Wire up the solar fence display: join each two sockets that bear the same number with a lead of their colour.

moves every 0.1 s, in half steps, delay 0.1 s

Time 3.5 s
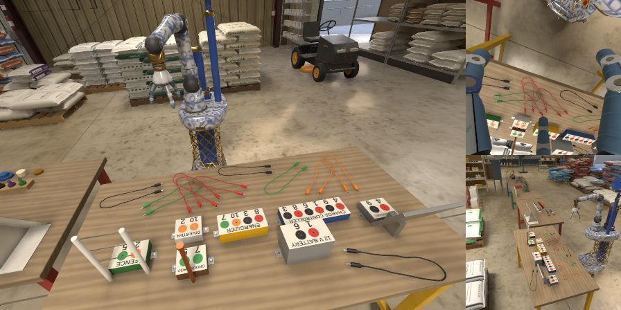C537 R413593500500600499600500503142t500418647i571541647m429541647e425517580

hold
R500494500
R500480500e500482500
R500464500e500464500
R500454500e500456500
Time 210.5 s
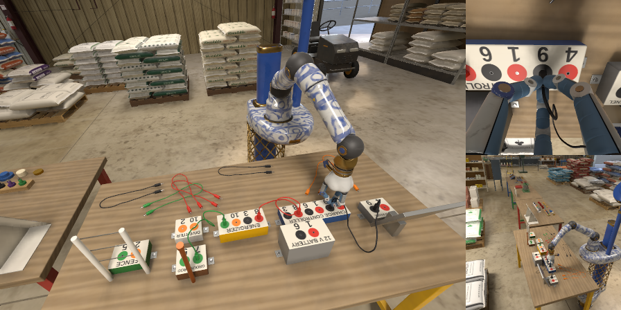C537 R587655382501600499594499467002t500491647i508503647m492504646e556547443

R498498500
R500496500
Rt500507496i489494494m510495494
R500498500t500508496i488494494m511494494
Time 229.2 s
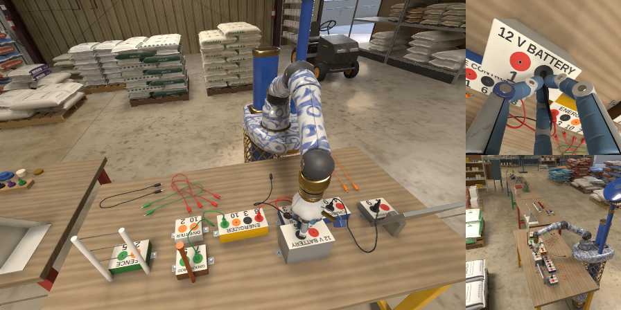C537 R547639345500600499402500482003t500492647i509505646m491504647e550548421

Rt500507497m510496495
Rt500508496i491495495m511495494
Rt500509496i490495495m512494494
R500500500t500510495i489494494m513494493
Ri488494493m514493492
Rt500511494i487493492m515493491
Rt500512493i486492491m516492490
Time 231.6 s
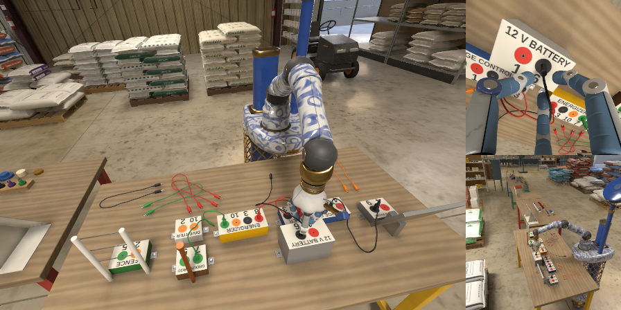C537 R547631345500600499402500482029t500478646i520511647m480511646e550545423

R497476555506490501500
R496496582508484501500
R493508601514474502500
R492512611523464502500
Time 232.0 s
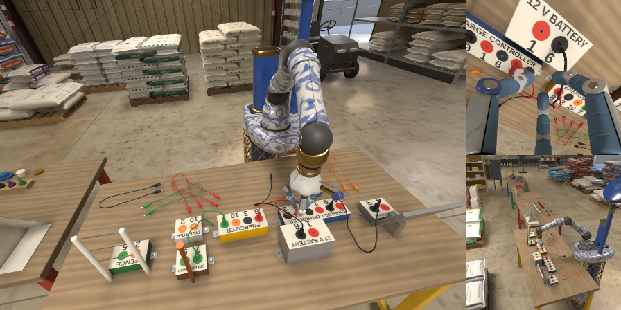C537 R546627359499600504404501472029t500478646i520511647m480511646e550535430

R493512617531452501500
R492506619536442498500
R492502619541436493500
R491502617545436490500
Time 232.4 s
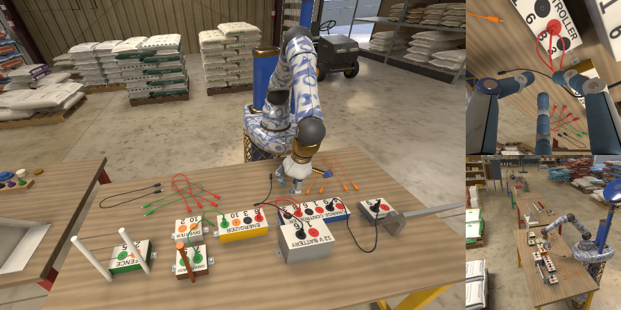C537 R544629384494597524421510440029t500478646i520511647m480511646e550526438

R493510615546436486500
R492520609548438482500
R492542599549442476500
R493564590548444472500
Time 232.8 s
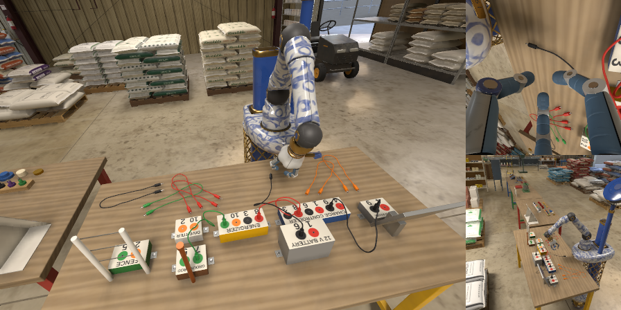C537 R542632409487586550458541419029t500478646i520511647m480511646e549525440

R493580580548448470500
R496588572547452468500e479576435
R498586561541462469500
R498580547530472475500
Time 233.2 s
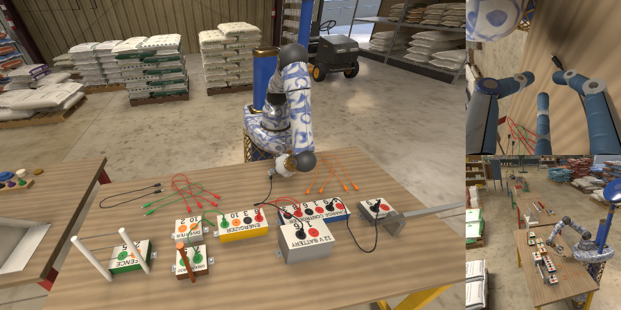C537 R541649427481567571500573431029t500478646i520511647m480511646e545537429

R499566529518484485500
R498552514509492492500
R499536506
R500522500
